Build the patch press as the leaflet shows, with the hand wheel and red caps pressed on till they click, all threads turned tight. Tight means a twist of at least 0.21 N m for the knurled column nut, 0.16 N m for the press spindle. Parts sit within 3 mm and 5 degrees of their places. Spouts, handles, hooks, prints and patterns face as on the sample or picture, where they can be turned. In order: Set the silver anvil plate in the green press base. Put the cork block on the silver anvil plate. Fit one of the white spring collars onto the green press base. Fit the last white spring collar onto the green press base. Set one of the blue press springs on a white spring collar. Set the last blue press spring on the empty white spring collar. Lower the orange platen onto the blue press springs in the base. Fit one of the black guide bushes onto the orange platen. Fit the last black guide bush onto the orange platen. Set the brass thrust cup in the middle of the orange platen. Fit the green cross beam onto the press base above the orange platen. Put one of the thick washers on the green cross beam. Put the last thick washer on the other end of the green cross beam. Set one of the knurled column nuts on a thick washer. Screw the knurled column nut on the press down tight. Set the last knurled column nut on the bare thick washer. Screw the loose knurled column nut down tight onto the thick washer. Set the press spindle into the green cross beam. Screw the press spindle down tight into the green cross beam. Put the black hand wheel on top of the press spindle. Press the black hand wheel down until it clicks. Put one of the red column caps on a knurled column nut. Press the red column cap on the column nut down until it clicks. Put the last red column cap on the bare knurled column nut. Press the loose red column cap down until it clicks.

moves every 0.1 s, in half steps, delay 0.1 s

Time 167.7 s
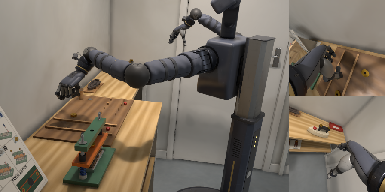C519 R562583762500600500424500565096t515488623i521606624m504606625r487607622l472604602e653570747 L423622580498600501573500568022t517479606i517428608m506456574r491460566l479461560e493580536

L503524610499492499500
L507524611499492499500
L512526610500490500500
L514526610500490500500
L517526610500492500500
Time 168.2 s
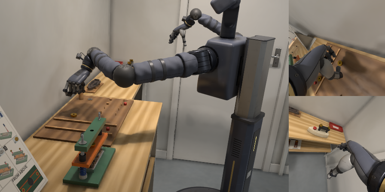C519 R562583762500600500424500565096t515488623i521606624m504606625r487607622l472604602e653570747 L425629610499600501567500574022t517479606i517428608m506456574r491460566l479461560e483586562

L520526609500492500500
L521528608499492499500e493514604
L524530608499492499500e500510605
L525532603500492500500
L529534596500492500500
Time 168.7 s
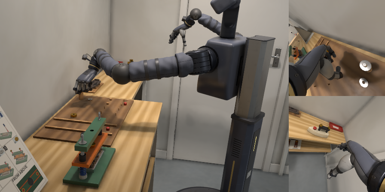C519 R562583762500600500424500565096t515488623i521606624m504606625r487607622l472604602e653570747 L430636639500600500561500579022t517479606i517428608m506456574r491460566l479461560e482591590

L525532579500494500500
L520530561500496500500
L512526538
L507520519
L502510507
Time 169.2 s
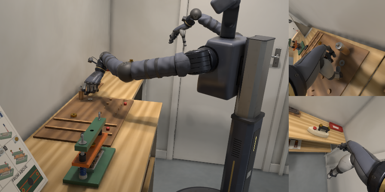C519 R562583762500600500424500565096t515488623i521606624m504606625r487607622l472604602e653570747 L436644656500600499557501582022t517479606i517428608m506456574r491460566l479461560e486594605

hold
hold
hold
hold
L496508496501498499500
L493516493
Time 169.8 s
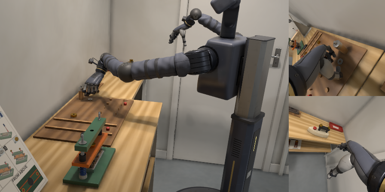C519 R562583762500600500424500565096t515488623i521606624m504606625r487607622l472604602e653570747 L435646657500600500557500582022t517479606i517428608m506456574r491460566l479461560e486595605

L495524493
L497528497
L499524499
L500516500
L500506500501500501500
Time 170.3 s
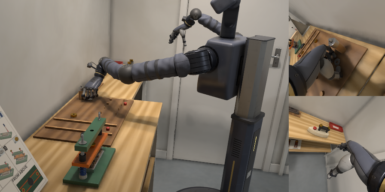C519 R562583762500600500424500565096t515488623i521606624m504606625r487607622l472604602e653570747 L435651656500600500557500582021t517479606i517428607m506456574r491460566l479461560e487597606

hold
hold
Lt500496500i500504501
Lt501495500
Li501504501
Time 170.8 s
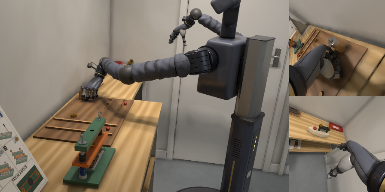C519 R562583762500600500424500565096t515488623i521606624m504606625r487607622l472604602e653570747 L435651656500600501557500582018t517476606i517430607m506456574r491460566l479461560e487597605

Li501505500
Lt500498500
Li500505500
Lt500498500i500504501
Lt500497500i500504501
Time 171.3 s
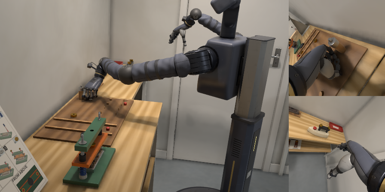C519 R562583762500600500424500565096t515488623i521606624m504606625r487607622l472604602e653570747 L435651656500600501557500582012t517473606i518436607m506456574r491460566l479461560e487597605

Lt500496500i500504501
Lt500499499i500501499l500500499
Lt501497498i501503498m500500497r500500497l501500497
hold
Lt501496499i501505499m500500497
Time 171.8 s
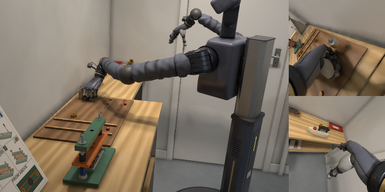C519 R562583762500600500424500565096t515488623i521606624m504606625r487607622l472604602e653570747 L435651656500600501557499582010t517471606i518436607m506456572r491460564l479461558e487597605

Lm500500497r500500497l500500497
Lm500500497
L500498500m500500497r499500497
L499494499m500500497r499500497l500499498
L498482496
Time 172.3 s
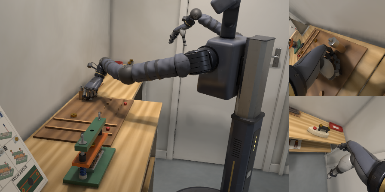C519 R562583762500600500424500565096t515488623i521606624m504606625r487607622l472604602e653570747 L435651656500600501557499582010t518471607i518437608m506456567r490460560l479461554e487597605

L497472492t500496498m500500497r500499498
L491462471500504500500m500499498l500499499e484480464
L484458446500508500500e478478437
L476456422500510500500e478478413
L472456408501512501500r500498499
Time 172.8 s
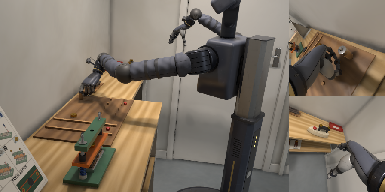C519 R562583762500600500424500565096t515488623i521606624m504606625r487607622l472604602e653570747 L431641645500600501561500579010t518471607i518437608m506455564r490459558l478459553e482592593

L475458399501512501500
L479460398500512500500
L483462399500514500500
L486464399501514501500
L492466396500514500500
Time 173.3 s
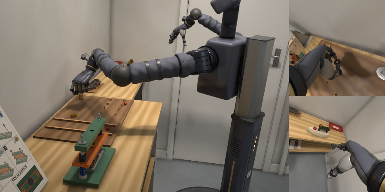C519 R562583762500600500424500565096t515488623i521606624m504606625r487607622l472604602e653570747 L426631618499600502570500571010t518471607i518437608m506455564r490457557l478459553e482588564

L496466394500514500500
L500466395500514500500
L503466395501514501500
L510468396501514501500
L516468396501514501500
